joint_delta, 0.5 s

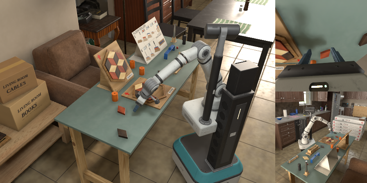R joints -97 25 95 -27 49 69, 63 603 70, 31 29 -91, -69 72 -1, 68. Torso joints 302. Base. Camera -1179 1068 1179, 75 -28 -60, -35 -94 0

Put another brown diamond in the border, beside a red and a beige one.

R429678203523615471500 B500500500
